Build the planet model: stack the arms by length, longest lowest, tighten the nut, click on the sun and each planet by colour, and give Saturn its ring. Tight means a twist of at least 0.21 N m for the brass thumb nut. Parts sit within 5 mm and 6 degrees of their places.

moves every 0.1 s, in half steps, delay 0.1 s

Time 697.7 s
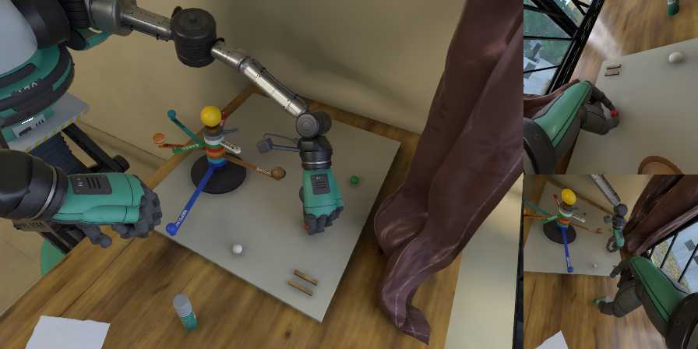C548 R451604316500600500587500549036t515512624i515582625m506543574r490540566l478539559e365605296 L525654352500600500486500599005t515468624i516440626m506456569r490460561l479460555e462588430

L500486500m500500498r500499499l500499499
L500468500501502502500
L499438503501510502500e504466499
L495412506500522500500
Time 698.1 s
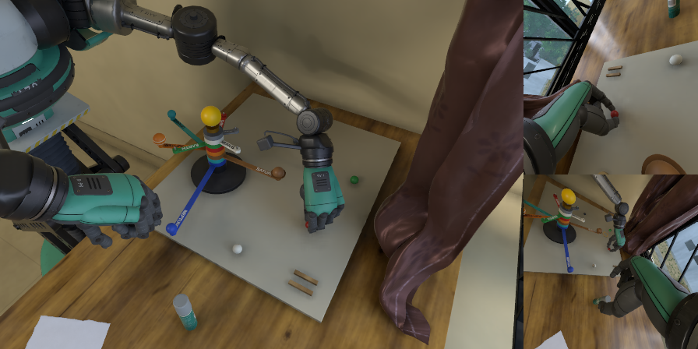C548 R451604316500600500587500549036t515512624i515582625m506543574r490540566l478539559e365605296 L525649352499600500487500599005t515468624i516441626m506456567r490459560l478459554e463585430

L491396513500532500500
L484396522500536500500
L477400534501536502500
L469406547501538502500e510452547
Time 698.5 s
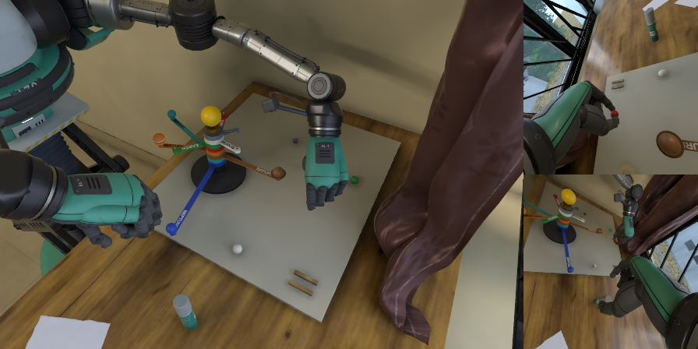C548 R451604316500600500587500549036t515512624i515582625m506543574r490540566l478539559e365605296 L522628355501600500510500600005t515468624i516441626m506456567r490459560l479459554e465575434

L460418559501538502500e510454566
L450430570501538502500e510464579
L445444578501538502500e506476586
L442454583501538502500e498478589
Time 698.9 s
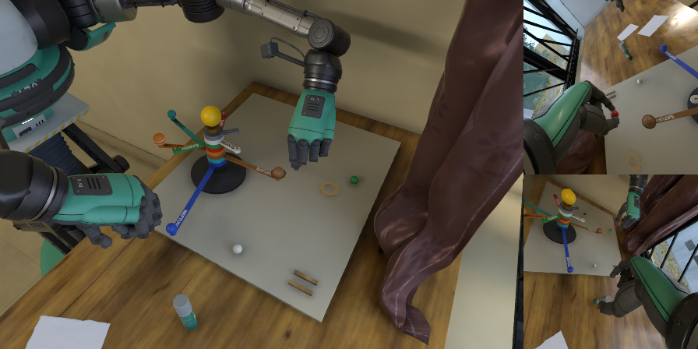C548 R451604316500600500587500549036t515512624i515582625m506543574r490540566l478539559e365605296 L513612368501600500536500593005t515468624i516441626m506456567r490459560l479459554e466567450

L439468588501538502500e496488587
L437476588501538502500e491494585
L436488591501538504500t501493499r500499499e486500582
L434494592501538504500e484502576
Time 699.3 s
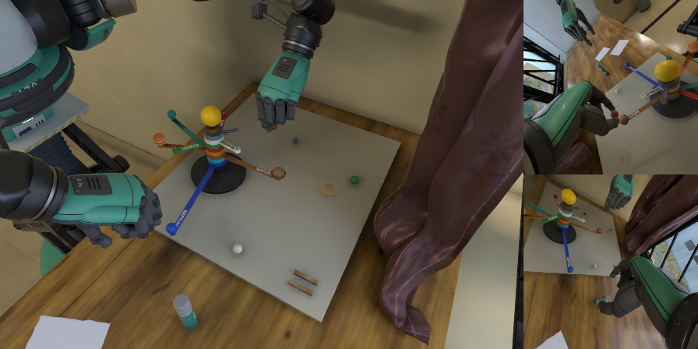C548 R451604316500600500587500549036t515512624i515582625m506543574r490540566l478539559e365605296 L501606386501600500560500580005t515468624i516441626m506456567r490459560l479459554e465565468

L434506592501538504500e479510575
L435512589501538502500e476514572
L437524588501538502500e475516567
L440538583501538502500e473520561
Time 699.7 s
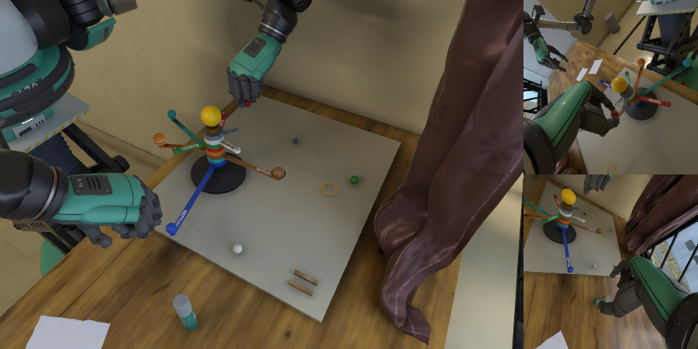C548 R451604316500600500587500549036t515512624i515582625m506543574r490540566l478539559e365605296 L488607405501600500580499560005t515468625i516440626m506456567r490458559l479459554e459568484

L449556572501538502500e476522549
L459568557501536502500
L475562533503526503500
L490544514503516501500
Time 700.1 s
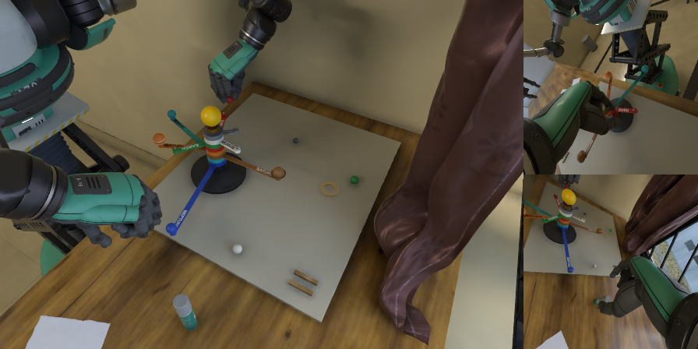C548 R451604316500600500587500549036t515512624i515582625m506543574r490540566l478539559e365605296 L478619418501600499593500538005t515468625i516440626m506456567r490458559l479459554e456572492

L497522503501508502500
hold
L498500501500500500500
hold
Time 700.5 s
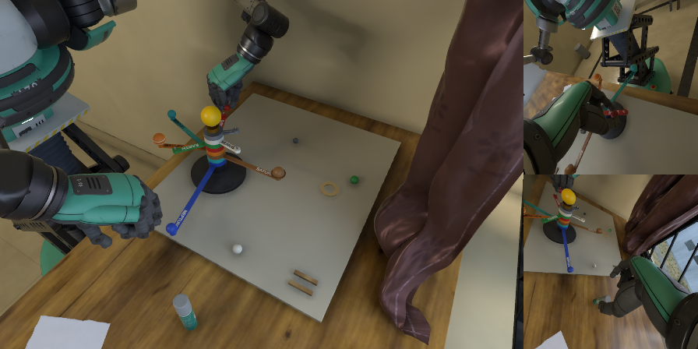C548 R451604316500600500587500549036t515512624i515582625m506543574r490540566l478539559e365605296 L477624419500600500594500533005t515468625i516440626m506456567r490458559l479459554e456573492

hold
hold
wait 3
L492504509
L484510517t502493498i500505499
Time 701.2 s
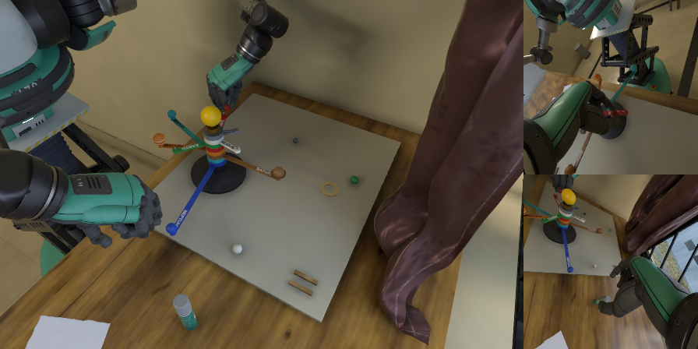C548 R451604316500600500587500549036t515512624i515582625m506543574r490540566l478539559e365605296 L477624420500600500594500533005t515468625i516440626m506456567r490458559l479459554e456573492

L486514515
L494514506
L498512501
L500508500
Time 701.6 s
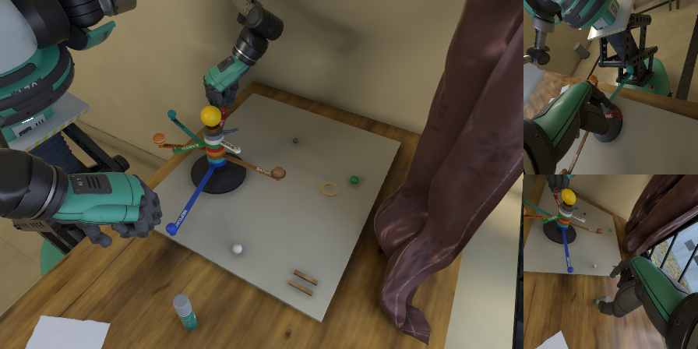C548 R451604316500600500587500549036t515512624i515582625m506543574r490540566l478539559e365605296 L475627422500600500594500533004t516467624i515439626m506456567r490458559l479459554e454574494

L500506500
L500506500
hold
hold
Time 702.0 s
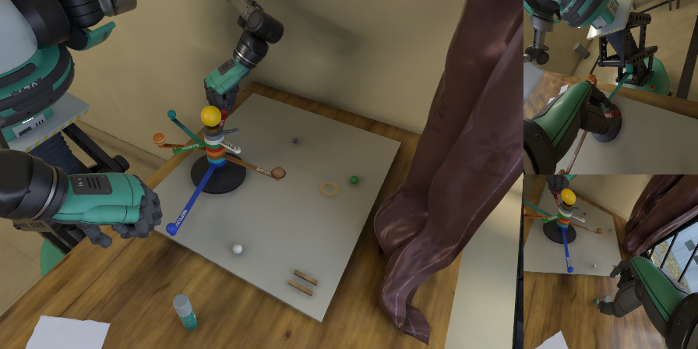C548 R451604316500600500587500549036t515512624i515582625m506543574r490540566l478539559e365605296 L475628422500600500594500533004t516467624i515439626m506456567r490458559l479459554e454574494

Lt500495499i501507498
hold
Lt500496499i501505499
L500502500t500498500i500501500
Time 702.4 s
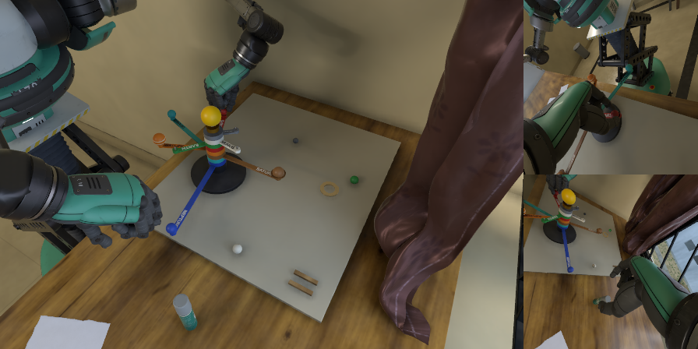C548 R451604316500600500587500549036t515512624i515582625m506543574r490540566l478539559e365605296 L475628422500600500594500533005t516468625i516440626m506456567r490458559l479459554e454574494

L500504500t500500499i500499500
Lt500501500i499498500
Lt500499500i500501500
L501494502t500499500i500500499
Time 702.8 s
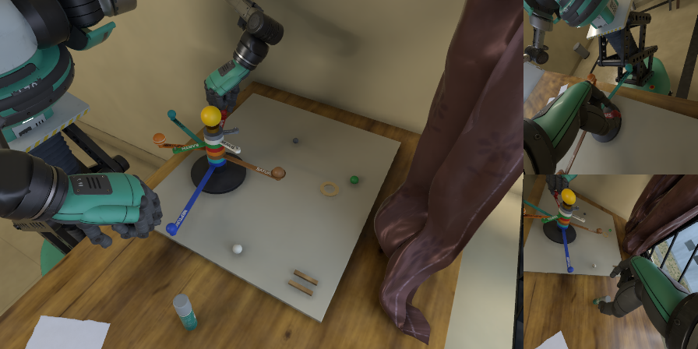C548 R451604316500600500587500549036t515512624i515582625m506543574r490540566l478539559e365605296 L475629422500600500594500533007t516469625i515438626m506456567r490458559l479459554e454575494

L501488502t499499500i501506499m500500508r500502507l500502506
Lt499495498i501507498m500500507
Lt500489497i502512497m500500503r500501503l500501502
Lt501483495i502515495m500500497r500500497l501500497
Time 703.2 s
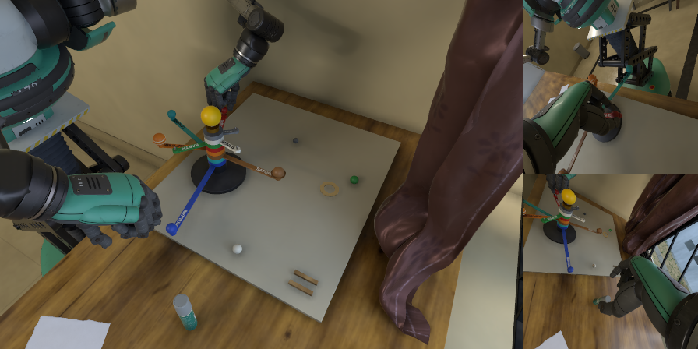C548 R451604316500600500587500549036t515512624i515582625m506543574r490540566l478539559e365605296 L475627422500600500594500533004t515468624i516441626m506456573r490460565l478461559e454574494

Lt502484495r500500497l501499497
Lm500500497r500500497l501499498
Lm500500497r500500497l500499498
Lm500500497l500500498
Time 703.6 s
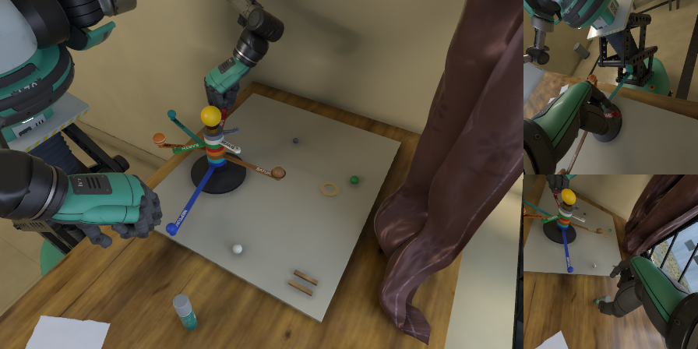C548 R451604316500600500587500549036t515512624i515582625m506543574r490540566l478539559e365605296 L475627422500600500594500533003t515467624i516442626m506456569r491460561l479460555e454574494

Lm500500497r500500497l500500498
hold
Lm500500497r499499498l500499498
Lt503482494i503517493
L498504501t504474489i505525488m500499498
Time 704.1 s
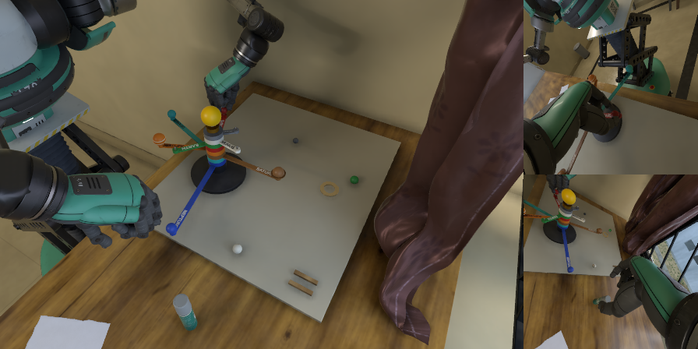C548 R451604316500600500587500549036t515512624i515582625m506543574r490540566l478539559e365605296 L475627422500600500594500533003t515467624i516442626m507456565r490459558l479459552e454574494

L498508501t504472488i505527487r500499499l500499499
L500514500m500499499
L500518500t504474489i505525489r500499499
L501514502t503479492i503520492r500499500
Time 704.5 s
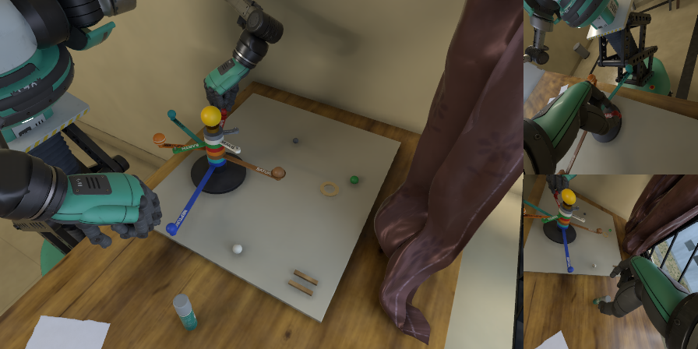C548 R451604316500600500587500549036t515512624i515582625m506543574r490540566l478539559e365605296 L475629422500600500594500533002t516466624i517443625m507455563r490458557l478458551e454575494

L501516502t502485495i502514495m500500501r500499501l501501501
Lt502490497i501510496m500501502r500500502l501501502
Lm500501503r500501502
hold
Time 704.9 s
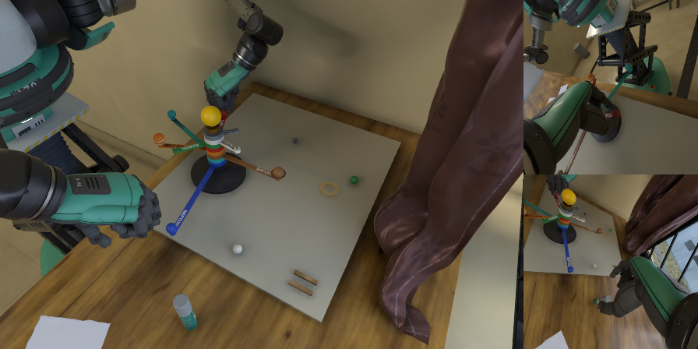C548 R451604316500600500587500549036t515512624i515582625m506543574r490540566l478539559e365605296 L475629422500600500594500533003t516467624i516441625m507456565r490458558l479459553e454575494

Lt503489497i502511497m500500503r500500502l500501502
hold
L501506502
L501500502t501491498i501509497
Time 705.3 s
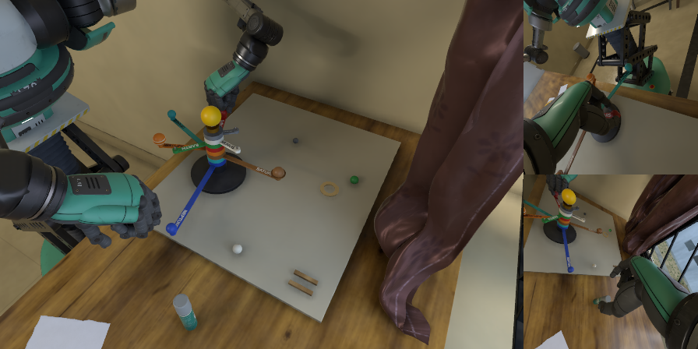C548 R451604316500600500587500549036t515512624i515582625m506543574r490540566l478539559e365605296 L475629422500600500594500533003t516467624i516441626m507456568r490458560l478460555e454575494

Lt500497499i500503499
Lt500501500i500499500m500500499r500500499l500500499
Lt500502500i500499500
Lt500502500i500498500
Lt500502500i500498500
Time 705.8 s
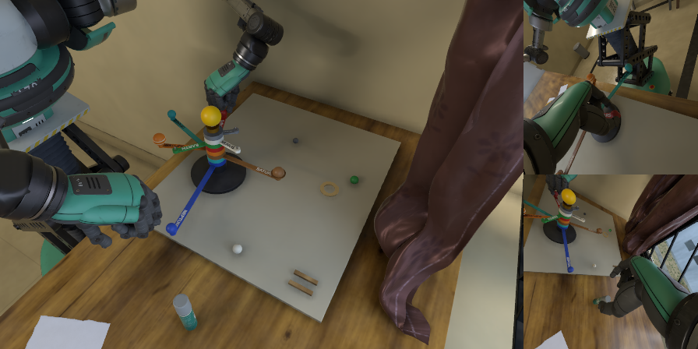C548 R451604316500600500587500549036t515512624i515582625m506543574r490540566l478539559e365605296 L475629422500600500594500533006t516469624i516439626m507456567r490458559l478460554e454575494

Lt500506500i499493500m500500501r500500501l500500501
Li499493499m500500502r500501503l500500502
Lt499503500i499496499r500501505
Li500499500m500500502r500501505l500500502
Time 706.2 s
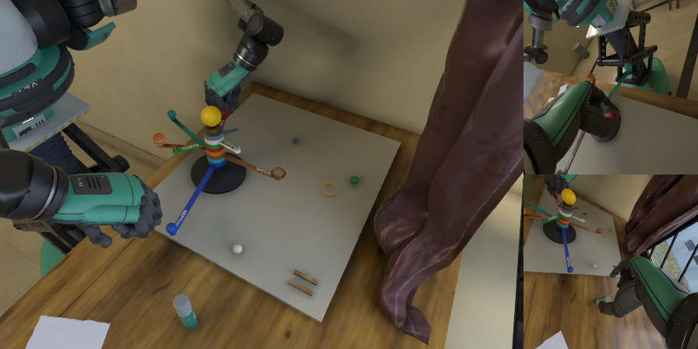C548 R451604316500600500587500549036t515512624i515582625m506543574r490540566l478539559e365605296 L475630422500600500594500533015t516474624i515432625m507456569r490459561l478460555e454575494

Lm499500502r500500502
Li500501500r500500502l500500502
L500498500m500500502
L500490500m500500502l501501502
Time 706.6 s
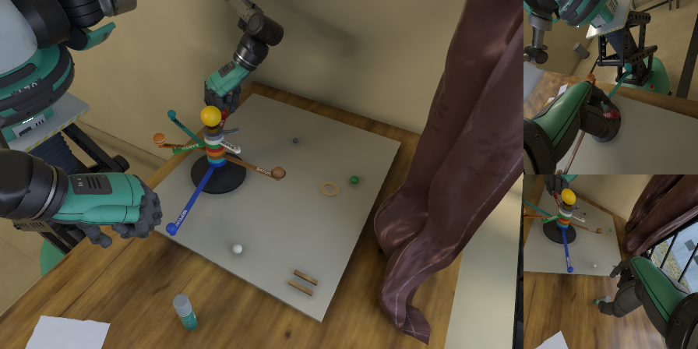C548 R451604316500600500587500549036t515512624i515582625m506543574r490540566l478539559e365605296 L475629422500600500594500533015t515474624i515432625m506456571r490460566l478460558e454575494

L500480500m500500502l501501502
L500470500m500500502
L500468500m500500502
L499478498
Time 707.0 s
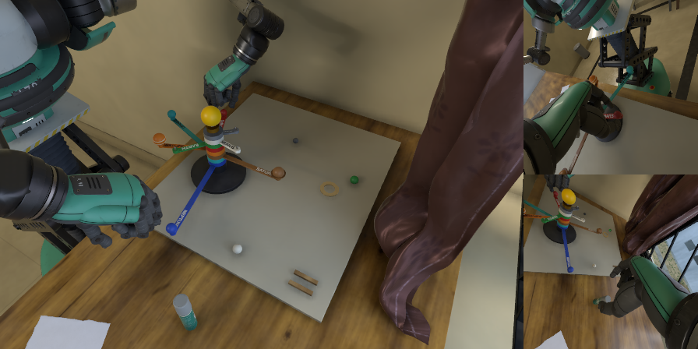C548 R451604316500600500587500549036t515512624i515582625m506543574r490540566l478539559e365605296 L475624422500600500594500533015t515474624i515433625m506456573r490460566l479461560e454574494

hold
hold
hold
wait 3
L498508501t500496500i500504500e501494497
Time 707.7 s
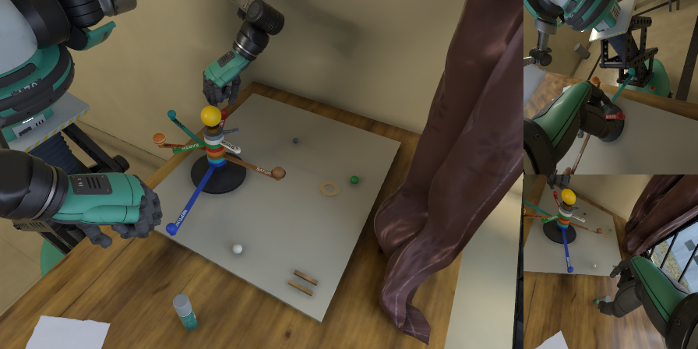C548 R451604316500600500587500549036t515512624i515582625m506543574r490540566l478539559e365605296 L475623422500600500594500533015t515474624i515433625m506456574r490460566l479461560e454574494

L499516503
L499518503t500496500i500504500
L498516501t500501500i500501500
L500508500t500496499i500505499r500500499l500500499
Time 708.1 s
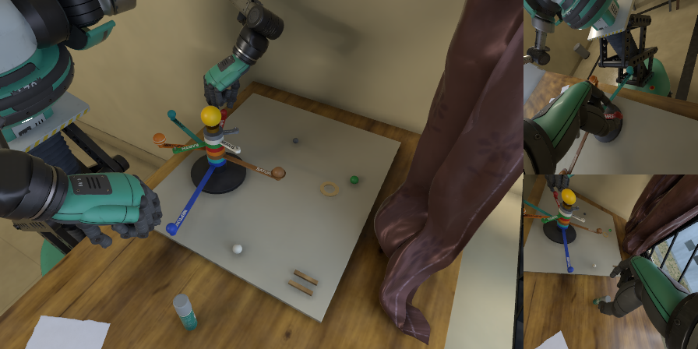C548 R451604316500600500587500549036t515512624i515582625m506543574r490540566l478539559e365605296 L475627422500600500594500533009t515470624i515437625m506456574r490460566l479461560e454574494

L500502500t500499500i500502500r499500500l501500500
Li500502500l501500500
Lt500494499i501506499m500500498r500500498l500500499
Lt500497500i501504500m500500501r501500500l500500501
Lt500497501i500503501m500500501l500500501
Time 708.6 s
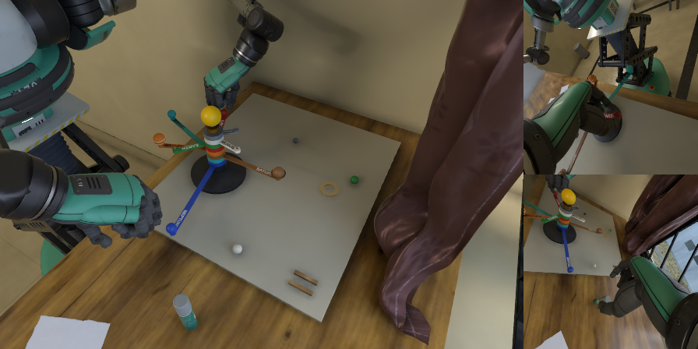C548 R451604316500600500587500549036t515512624i515582625m506543574r490540566l478539559e365605296 L475627422500600500594500533002t515466624i516442625m506456573r490460565l479461559e454574494

Lt500498501i500502501r500500501l500500501
Lt500497500i500505500
Lt500495500i501506500
Lt500495500i500501500
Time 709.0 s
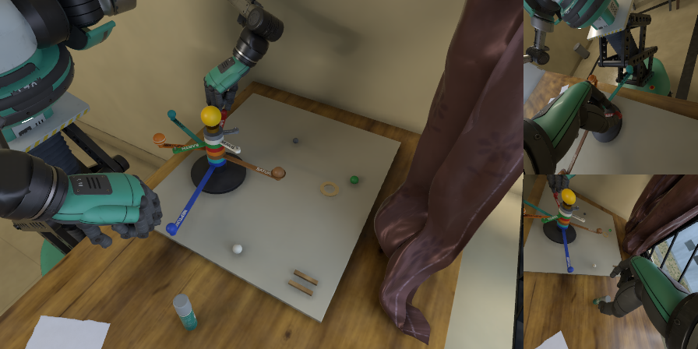C548 R451604316500600500587500549036t515512624i515582625m506543574r490540566l478539559e365605296 L475627422500600500594500533000t515463624i516445626m506456574r490460566l479461560e454574494

Lt500497500
Lt500496498i501508497m500500499l500500499
Lt500494497i502511496m500500497r500500498l500500498
Lt500494498i502511497r500500497l501500497
Lt500494498m500500497r500500497
